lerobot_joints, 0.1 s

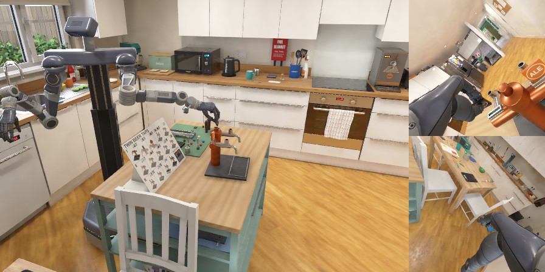R joints 95 24 -43 123 46 -105 -24, 330 -405 256, 0 0 -100, 100 0 0, 96, tips 15 -12 123, 21 106 124, 4 106 125, -13 107 122, -28 104 102. L joints 4 79 99 86 -36 -20 -61, 395 701 277, -3 51 -86, -37 -80 -47, 2, tips 15 -37 124, 24 -53 126, 6 -54 126, -10 -42 56, -22 -42 51. Torso joints 688. Base. Camera 1889 331 877, -89 18 -42, 20 98 0
{"right_j1.pos": 94.7, "right_j2.pos": 24.1, "right_j3.pos": -42.9, "right_j4.pos": 122.5, "right_j5.pos": 45.9, "right_j6.pos": -105.5, "right_j7.pos": -23.9, "right_grip.pos": 100, "right_thumb_x.pos": 15.0, "right_thumb_y.pos": -12.0, "right_thumb_z.pos": 123.1, "right_index_x.pos": 21.1, "right_index_y.pos": 105.6, "right_index_z.pos": 124.2, "right_middle_x.pos": 4.0, "right_middle_y.pos": 106.3, "right_middle_z.pos": 125.3, "right_ring_x.pos": -12.5, "right_ring_y.pos": 106.7, "right_ring_z.pos": 121.6, "right_little_x.pos": -28.1, "right_little_y.pos": 104.4, "right_little_z.pos": 102.2, "left_j1.pos": 4.4, "left_j2.pos": 78.6, "left_j3.pos": 99.0, "left_j4.pos": 86.3, "left_j5.pos": -35.5, "left_j6.pos": -20.2, "left_j7.pos": -61.4, "left_grip.pos": 2, "left_thumb_x.pos": 15.2, "left_thumb_y.pos": -36.7, "left_thumb_z.pos": 124.4, "left_index_x.pos": 24.5, "left_index_y.pos": -52.7, "left_index_z.pos": 126.0, "left_middle_x.pos": 6.4, "left_middle_y.pos": -54.0, "left_middle_z.pos": 125.9, "left_ring_x.pos": -10.0, "left_ring_y.pos": -42.1, "left_ring_z.pos": 56.1, "left_little_x.pos": -21.8, "left_little_y.pos": -41.7, "left_little_z.pos": 50.6, "t1.pos": 687.6, "forward.pos": 0.0, "left.pos": 0.0, "turn_left.pos": 0.0}

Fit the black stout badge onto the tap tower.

{"right_j1.pos": 94.6, "right_j2.pos": 24.1, "right_j3.pos": -42.9, "right_j4.pos": 122.5, "right_j5.pos": 45.9, "right_j6.pos": -105.5, "right_j7.pos": -23.8, "right_grip.pos": 100, "right_thumb_x.pos": 14.9, "right_thumb_y.pos": -12.0, "right_thumb_z.pos": 123.1, "right_index_x.pos": 21.1, "right_index_y.pos": 105.6, "right_index_z.pos": 124.3, "right_middle_x.pos": 3.9, "right_middle_y.pos": 106.3, "right_middle_z.pos": 125.3, "right_ring_x.pos": -12.6, "right_ring_y.pos": 106.7, "right_ring_z.pos": 121.6, "right_little_x.pos": -28.2, "right_little_y.pos": 104.3, "right_little_z.pos": 102.2, "left_j1.pos": 4.2, "left_j2.pos": 76.3, "left_j3.pos": 98.8, "left_j4.pos": 85.9, "left_j5.pos": -32.6, "left_j6.pos": -19.4, "left_j7.pos": -60.5, "left_grip.pos": 0, "left_thumb_x.pos": 16.1, "left_thumb_y.pos": -46.6, "left_thumb_z.pos": 121.2, "left_index_x.pos": 22.8, "left_index_y.pos": -46.6, "left_index_z.pos": 123.8, "left_middle_x.pos": 5.5, "left_middle_y.pos": -48.9, "left_middle_z.pos": 123.4, "left_ring_x.pos": -10.5, "left_ring_y.pos": -41.6, "left_ring_z.pos": 56.7, "left_little_x.pos": -21.5, "left_little_y.pos": -41.7, "left_little_z.pos": 50.6, "t1.pos": 687.6, "forward.pos": 0.0, "left.pos": 0.0, "turn_left.pos": 0.0}
